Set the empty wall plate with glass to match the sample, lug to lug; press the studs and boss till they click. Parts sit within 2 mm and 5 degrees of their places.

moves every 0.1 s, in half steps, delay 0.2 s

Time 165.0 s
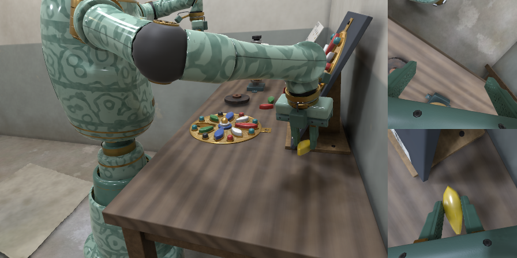C525 R558586401518596520583496445028e485518358 L501550575500600500495500600110e444503620

R420502602494430510500
R423500605497430508500
R424498607500430509500
R424498607502430510500
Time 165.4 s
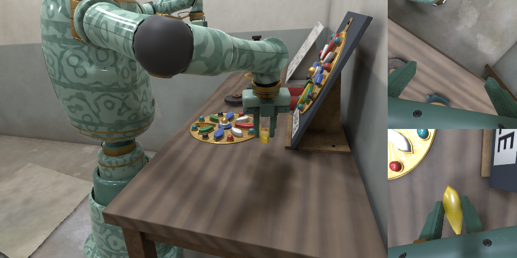C525 R538587421502598518600499494028e488517360 L501550575500600501495500600110e444503620

R424498607505430511500
R423498605507430510500
R425498604510430511500
R428500600511434510500
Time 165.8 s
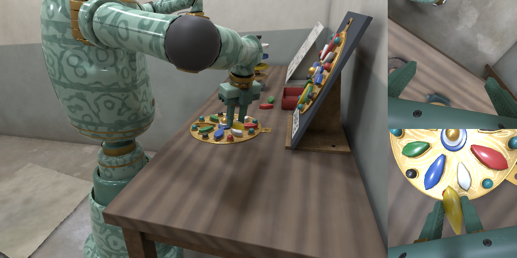C525 R521587444486598516589505546028e499518371 L501550575500600501495499600110e444503620

R434504593513440509500
R444512578515450508500
R456520561512460507500
R473526537510472506500
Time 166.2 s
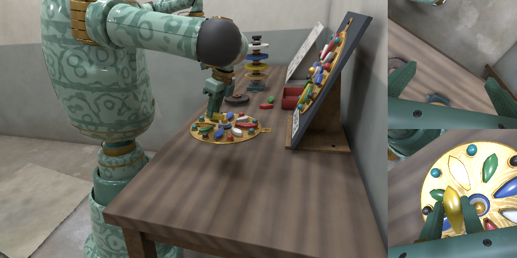C525 R505587465472595512555505583028e510521388 L501550575500600501495499600110e444503620

R486526518506484504500
R494516507504492500500
hold
hold
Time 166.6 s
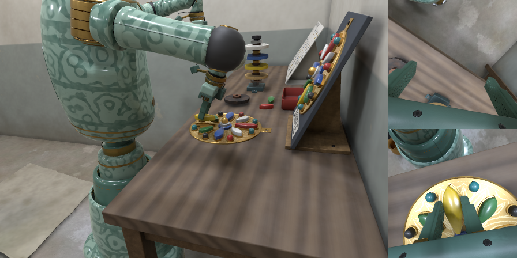C525 R499592474464593512534501594028e513526397 L501550575500600500495500600110e444503620

hold
R499502498498500501500
R499506498495500503500
R499508498495500503500
R498508501
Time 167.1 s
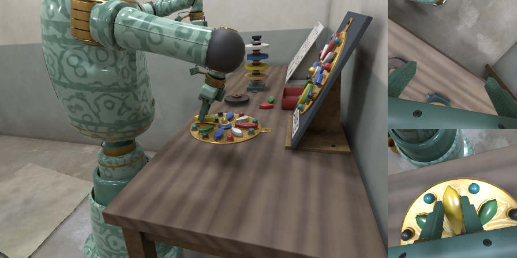C525 R499593475465593512533500594028e513526398 L501550575500600500495500600110e444503620

R498508501
R499506498
R499506498
R500508500
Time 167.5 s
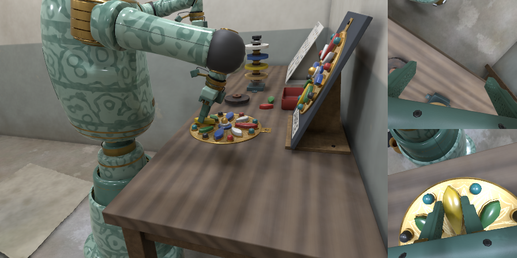C525 R498595475463593510533503594028e513527399 L501550575500600500495500600110e444503620

R500508500
R500506500
R499506498
hold
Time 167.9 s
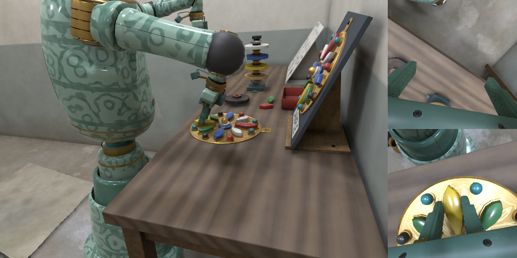C525 R498597475463593510533503594028e513528399 L501550575500600500495500600110e444503620

R499502498498500501500
hold
hold
R500500500500500500500
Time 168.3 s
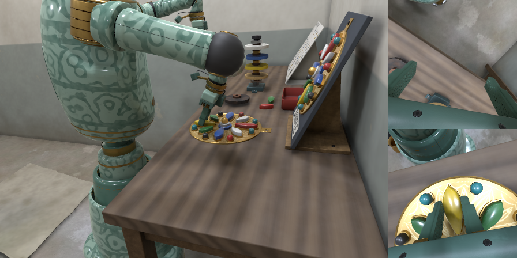C525 R499598475463593510533503594028e513528399 L501550575500600500495500600110e444503620

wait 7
R500500500500500500510
R500500500500500500508
hold
hold
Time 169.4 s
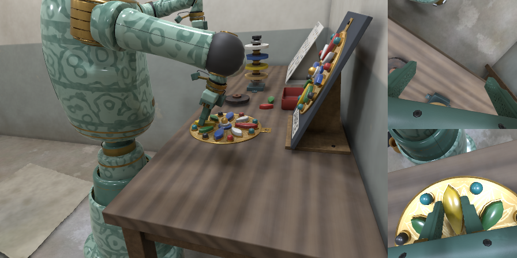C525 R499598475463592509533503594038e513528400 L501550575500600500495500600110e444503620

R500496500
R507478497499500498500
R516458492498500496500
R525438477498500492500
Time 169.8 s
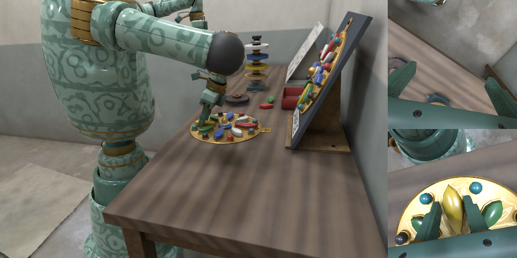C525 R499597475463592509533504594036e513528400 L501550575500600500495500600110e444503620

R531426459496500486500
R531434426494500483500
R526448395493500481524
R521456380495500480500
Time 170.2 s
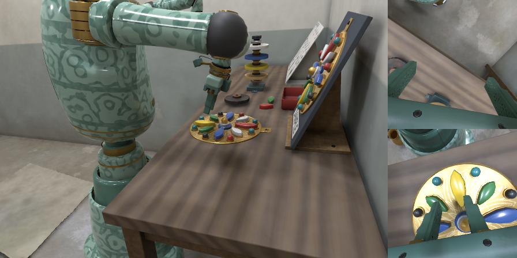C525 R505583467471595507533503594036e513518395 L501550575500600500495500600110e444503620

R517460377495500480500
R514460380493500481500
R513460388491500482500
R512464404492498484500
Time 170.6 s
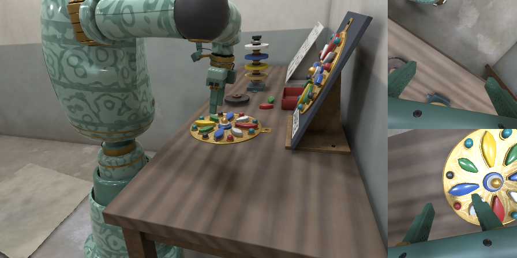C525 R510574442486599505534500594060e502506373 L501550575500600500495500600110e444503620

R510468422494498487500
R508476441496500491500
R504484458497500495500
R501492479
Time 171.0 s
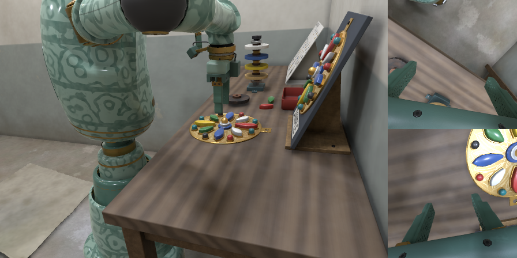C525 R513566422498600501533499594060e486501357 L501550575500600500495500600110e444503620

R499498494497500499500
hold
hold
hold
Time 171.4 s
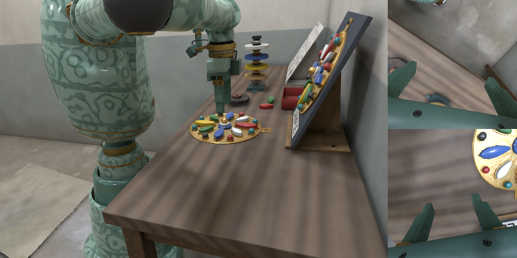C525 R514565418500600500533500594060e480500354 L501550575500600500495500600110e444503620

hold
hold
hold
hold
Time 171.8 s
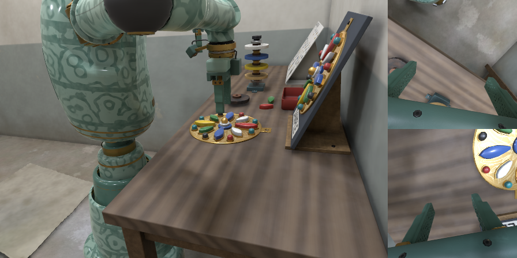C525 R514565418500600500533500594060e481500354 L501550575500600500495500600110e444503620

hold
hold
hold
hold
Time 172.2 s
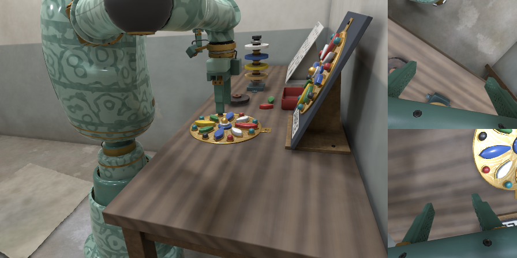C525 R514565418500600500533500594060e481500354 L501550575500600500495500600110e444503620

done
